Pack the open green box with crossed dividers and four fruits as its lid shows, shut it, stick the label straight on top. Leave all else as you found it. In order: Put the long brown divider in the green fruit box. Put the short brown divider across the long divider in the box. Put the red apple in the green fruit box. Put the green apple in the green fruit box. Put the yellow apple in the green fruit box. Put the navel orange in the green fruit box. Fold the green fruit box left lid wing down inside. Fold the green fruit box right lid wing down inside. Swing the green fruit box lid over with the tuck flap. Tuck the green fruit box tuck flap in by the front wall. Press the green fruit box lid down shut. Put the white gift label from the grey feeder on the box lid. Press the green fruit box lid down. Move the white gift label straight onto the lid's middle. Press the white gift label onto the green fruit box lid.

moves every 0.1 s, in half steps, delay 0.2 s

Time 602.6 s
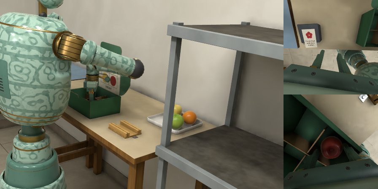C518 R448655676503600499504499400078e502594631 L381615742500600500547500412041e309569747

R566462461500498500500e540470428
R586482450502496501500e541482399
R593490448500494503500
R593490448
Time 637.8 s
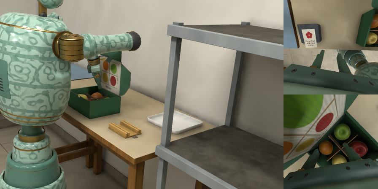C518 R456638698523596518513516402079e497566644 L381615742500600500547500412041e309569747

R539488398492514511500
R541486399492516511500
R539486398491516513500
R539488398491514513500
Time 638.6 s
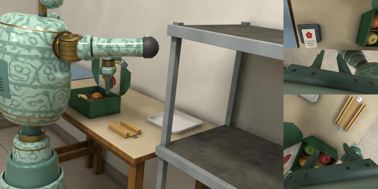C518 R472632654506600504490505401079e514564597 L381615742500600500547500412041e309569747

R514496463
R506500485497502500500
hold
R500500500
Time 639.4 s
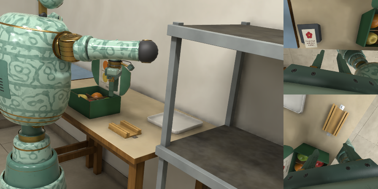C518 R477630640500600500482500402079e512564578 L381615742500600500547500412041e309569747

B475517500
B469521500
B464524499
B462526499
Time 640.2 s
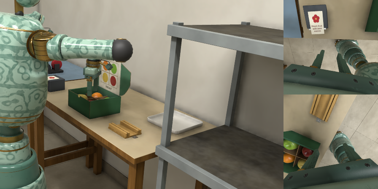C518 R450630635500600500482500402079e485564572 L353615736500600501547500412041e282569742

B483512499
B492506500
hold
hold
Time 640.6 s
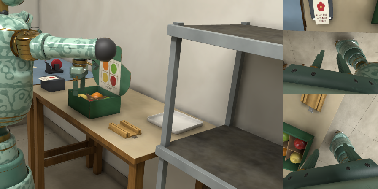C518 R436630632500600500482500402079e472564569 L340615734500600501546500411041e269569739

hold
hold
hold
hold
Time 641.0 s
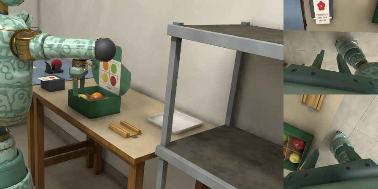C518 R437630632500600500482500402079e471564569 L340615734500600500547500411041e269569739

R519496504499510504500 L524496500498508499500
R539490510500524510497 L549494500498520499500
R565486518500538517500 L580492500498532496500
R583484524501546520478 L602490500496538495500
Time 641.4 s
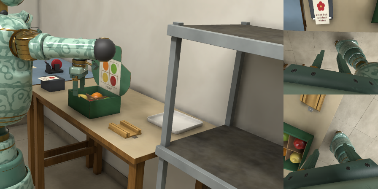C518 R438629632499600500479500402079e471564568 L342614734501600500544500410041e271569740

R592482525501552523500 L612488500497542493500
R591480527503554524465 L615488499497544491500
R590480528506554523500 L615488499494546488500
R589480530507552522476 L615486499495546487500
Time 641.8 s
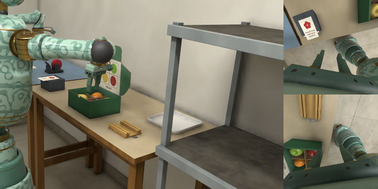C518 R455626637484599503448494415053e469565563 L362613734503600497518497402041e291569748

R585482535508552523500 L615488502495546482500
R583482538510554524500 L615488502495546479500
R581484544510554524500 L616488505493546478500
R577486551511552522500 L615488509494544477500
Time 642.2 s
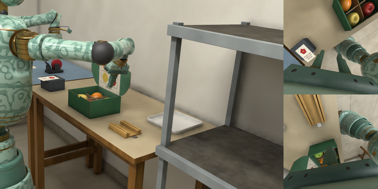C518 R474621644470594518421485441000e470567565 L388610734510599490483492402041e313573750

R571490559511552522500e508508542 L613490520493544475500
R565492567514552522500e509510547 L612492529494544474500
R561494574514552522500 L606496537492542473500
R555496575514550522500 L596498540494538474500
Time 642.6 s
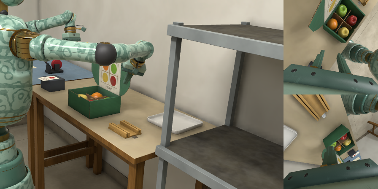C518 R492618655464585539407472475000e472569573 L413608736520596478449491414041e334578746

R542498563513540516500 L574498534496528478500
R528498544509528511500 L550498523499518484500
R511498522504516505500 L524498512501510491500
R502498508
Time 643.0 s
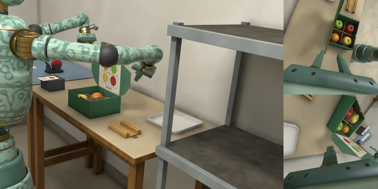C518 R503617668467575557409459502000e473573583 L432607743527590466428496431041e354577735

R499500502501500498500
hold
hold
R498498499
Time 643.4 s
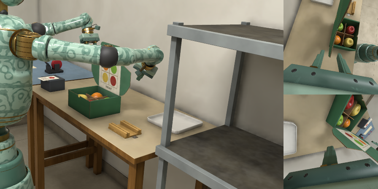C518 R506617673471572563411456509000e473574585 L437607745530588464423500436041e358575732

hold
hold
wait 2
R491496513 L499508494498500499496
R483494525500502500500 L500518490497500501488
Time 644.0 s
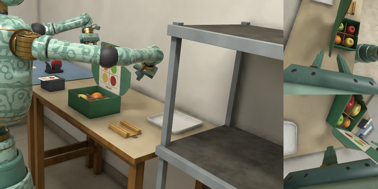C518 R506617673471572563411456509000e473574585 L437607745530588464423500436041e358575732

R477494530 L501522491
R475494529500502500500 L504522491500500500493
R471496524 L505520489
R471496521 L504516491
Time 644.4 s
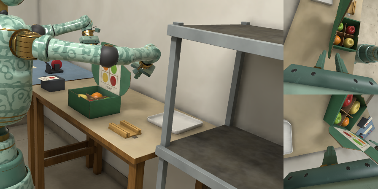C518 R503616678471572563411456510000e473574587 L438611743530588463423499436022e358577732

R473498518 L503510495
R478498514 L501502498
R485498507
hold
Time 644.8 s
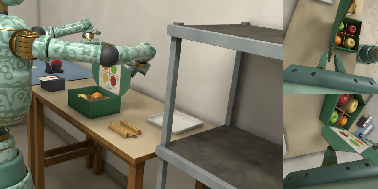C518 R497616683472572563411456510000e473574587 L439614742530588463423499436022e358580732

hold
R500500500 L498498499500500500478
hold
hold
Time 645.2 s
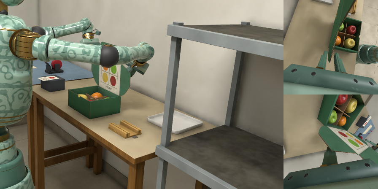C518 R496616683472572563411456510000e473574587 L439614742530588463423499436022e358580732

hold
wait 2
R498498496 L497498498502494501507
R495498494 L495498497502490501500
R492498490 L492498494501482503500
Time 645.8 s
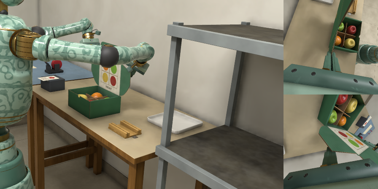C518 R496616683472572563411456510000e473574587 L439614742530588463423500436002e358580732

R491498484 L488498489502474504500
R486498481 L486498485502466504500
R482498480 L485498483502460504500
R480498479 L488496479501458506500
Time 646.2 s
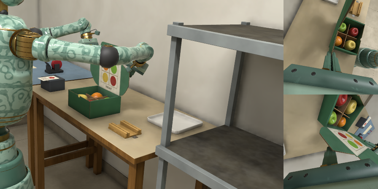C518 R495616681472572563411456510000e473574584 L437614741533589469433500426003e353583735

R479498481 L488496479501458506507
R477498484 L489496478501458506500
R473498486 L490496476501458506500
R472498488 L493494475500458507507
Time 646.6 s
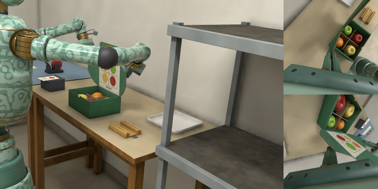C518 R491616678472572563411456510000e473574578 L434614737538591482458500409005e345586739

R471496489 L495494475500456507500e506490499
R469498493 L498496474498458506500
R468498497 L500496476499458504500
R467498502 L500496476499458504500
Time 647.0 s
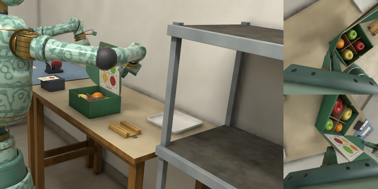C518 R485616675472572563411456511000e472573574 L433614732537593496489500401006e344584740

R468496504 L502496477498458506507
R469496506 L504496476498458506500
R472496505 L504498476498458506500
R477498506 L505498479498464503507
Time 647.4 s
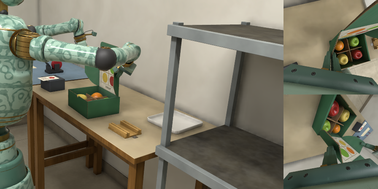C518 R479616675472572563411456511000e472573572 L433614727533594507521500402005e347580739

R480498508 L506498485498470503500
R485498507 L504498491499478502500
R489498505 L502498494499486502507
hold
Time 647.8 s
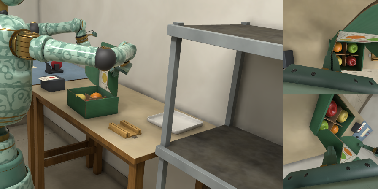C518 R474616676472572563411456511000e472573572 L435614722527595514547500412004e353575736

R496498502
hold
hold
hold
hold
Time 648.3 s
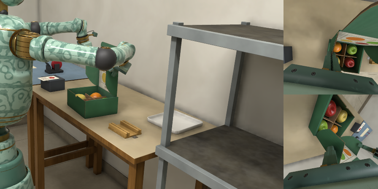C518 R473616677472572563411456511000e472573572 L435614722525596515552500414003e354574735

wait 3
R488498499500502500500 L498500496498496499500
R478498497500506500500 L497500493499492497500
R469500496500508500500e497494486 L496504488503486495500
R459504496500506500500e497494486 L493508478506480492507
R450514487500506500500e496498478 L483518469509478484500
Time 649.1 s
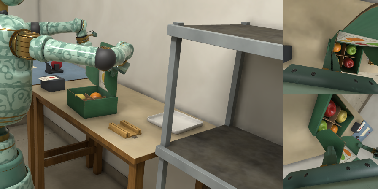C518 R471616677473572564411456513000e471573571 L435614721525595516554500416003e354574735

R447526475502506501500 L472530463513482475500
R447538471502504501500 L463542465514490469500
R454546471 L460550467517498468500
R464554475 L462558471521504470500
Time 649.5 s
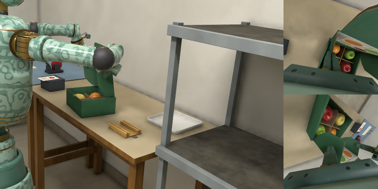C518 R462619674477572565412456518000e470573566 L431618715534590528566498425003e352575737

R474554475 L465562476522508472500
R494538469 L473558483522508476500
R511518466498502503510 L480550486517508483500
R513502467497506518507 L487536491512506489500
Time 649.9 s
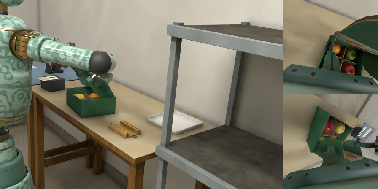C518 R453630668477572566412456518000e468576561 L422629709554574540565493424004e344587740

R505488472497512532500 L492524494509504494500
R495480482498516542503 L498514496
R490474493497518547511 L499508497502502501500
R487472498496518548500 L501504498
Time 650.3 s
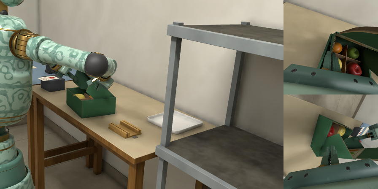C518 R455631661471569566420445523004e466576554 L419637708564563544561494421004e340595739

R488472496495520550505
R488470496496520548500
R488470496497518549506
R490470498497518549500
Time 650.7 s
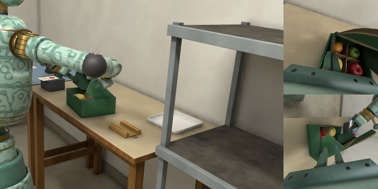C518 R452625660457558569449421534020e465577552 L419637708564563544561494421004e339596739

R490470498496518548505
R490470498496518548500
R490470498497520549506
R491472499497520549500
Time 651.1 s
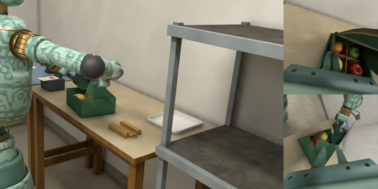C518 R450618659449542575486410541031e463577549 L419637708564563544561494421004e339596739

R492470497496518548505
R492470497496518548500
R494472498497518547503
R496476499497516539500
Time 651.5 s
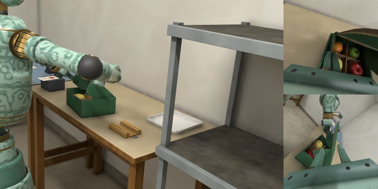C518 R447612659447525581526414543042e461578546 L419637708564563544561494421004e339596739

R497480498498512530500
R498490499500506517500
hold
R500500500
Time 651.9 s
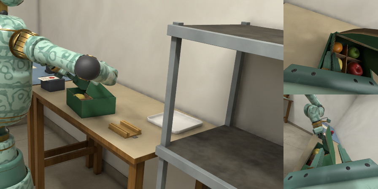C518 R446607659452511587556427540045e460577543 L419637708564563544561494421004e339596739

hold
hold
R483502503501504498500
R467504509501508498489
R466504518499508497500
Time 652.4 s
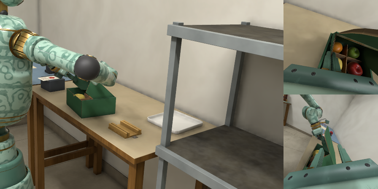C518 R446606659452510587557428539045e460577543 L419637708564563544561494421004e339596739

R473504525501506498487
R482504526
R486502524e513506524
R493500514e509500516
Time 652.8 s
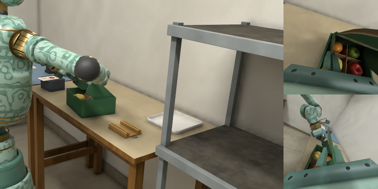C518 R440607663457510590558427536022e460579544 L419637708564563544561494421004e339596739

hold
hold
R501500498500500500478
hold
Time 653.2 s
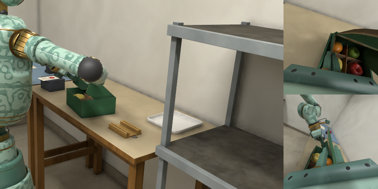C518 R438608666458509590559427535022e462580548 L419637708564563544561494421004e339595739

R500500500
hold
hold
hold
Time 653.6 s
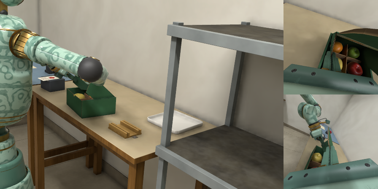C518 R438608666458509590559427535002e462580548 L419637708564563544561494421004e339595739

L500500500500500500500
hold
hold
hold
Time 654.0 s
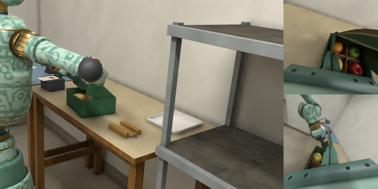C518 R438608666457510590559427535002e462580548 L419637708564563544561494421004e339596739

L500500500500500500500
hold
hold
hold
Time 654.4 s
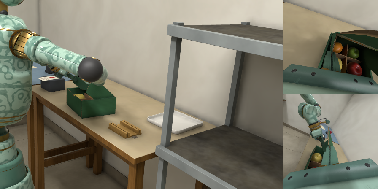C518 R438608666457510590559427535002e462580548 L419637708564563544561493421003e339596739

R500500500500500500505 L501500498502500501513
hold
hold
hold
L497496498499502502512
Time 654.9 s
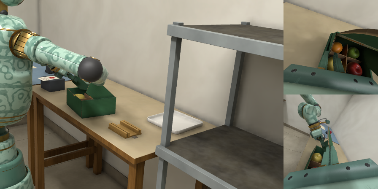C518 R438608666457510590559427535002e462580548 L419637708564563544561493421017e339596739

L487486491496502509500
L476478481493502514511
L474476477491500516500
L473476486493500514500
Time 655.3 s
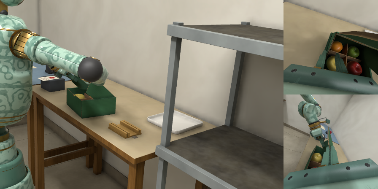C518 R438608666457509590559427535002e462580548 L417636707562565543561494421029e339595740

L473484511495500511500
L469494537
L460498562497500505500
L451498578496504509507e404472533
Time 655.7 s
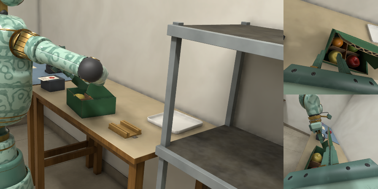C518 R438608666457509590559427535002e462580548 L412632705556573539561496421040e338591741

L460494572500516514500e411464526
L475494553505530518509
R497500501502500494500 L494494530510540521500
R497504501505500489500 L506494512511546522508
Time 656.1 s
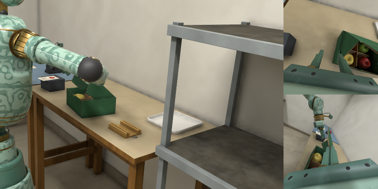C518 R438608666457509590559427535002e462580547 L403631720552578535556499417047e320586748

R495506497510500482500 L514492505511548522500
R493510495514500476500 L514492505511548522509
R493514495519500469500 L514492505511550522500
R492518494523500463500 L512494504511550522508
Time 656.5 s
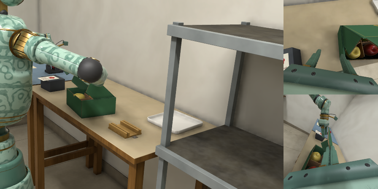C518 R437608666458509590553421532002e462580547 L403630724549584524525512404063e316580749

R492520494525500461500 L512494504511548522500
R493520495523500460500 L511492505512548521509
R495520497523500460505 L511494505512550521500
R497520498523500460500 L511494505511550522508
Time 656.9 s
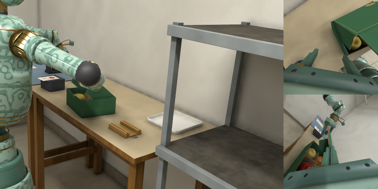C518 R435612664460505591531407518003e460584546 L406628725541590514486521403080e319576749

R497522498525500461500 L511492505513548524500
R498522499525500461500 L510492507513548524509
R498522499523500460500 L510494507511548522500
R500522500523500460500 L510494507511546520505
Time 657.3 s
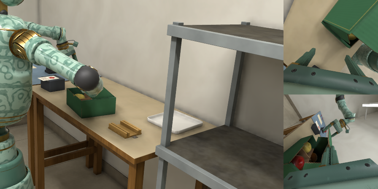C518 R434616664461500592502400501003e459589546 L408627726530595509448524418097e326573748

R500522500523500460500 L508494506510540517500
R502524501523500460500 L507494500508528513500
R502522501522502462500e496522509 L513496485504514508500
R502522501522502462500 L520496468
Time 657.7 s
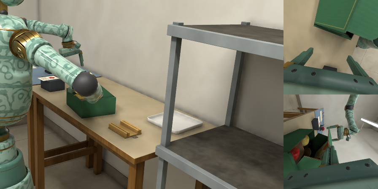C518 R434621664460495591473405483003e457594547 L411625728518598508420519443110e333571746

R503522502522500462500 L531494448
R503522502523500463500 L539494437
R505518503520500468500 L541494431
R505514503515502474500 L541494431
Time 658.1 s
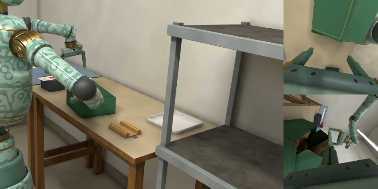C518 R434625664458491590448421468003e456599548 L415625721515599509416517449110e341569743

R503510502510502482500 L541492431
R502506501505502489500 L537494436
L530496450
L521496466
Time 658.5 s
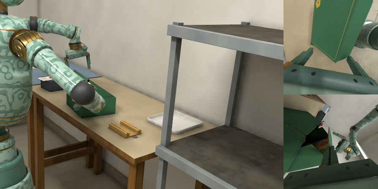C518 R435629664456489589433438459003e455603550 L424623706515598509416517449110e354566736

R500500500501500498500 L510496482
hold
L500500500
hold
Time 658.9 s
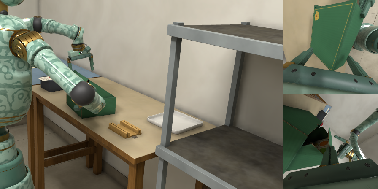C518 R435629664456489589432440459003e455604550 L429623698515598509416517449110e360565731

hold
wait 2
L497510498
L495524494
L495530494
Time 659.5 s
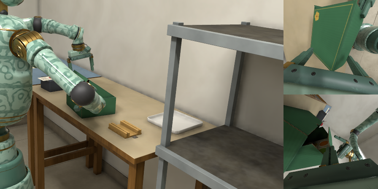C518 R435629664456488589432440459003e455604550 L429623698515598509416517449110e360566731

R500498500500500500511 L496530495
L501522498
R501500498 L506514502
R506502487 L505508503
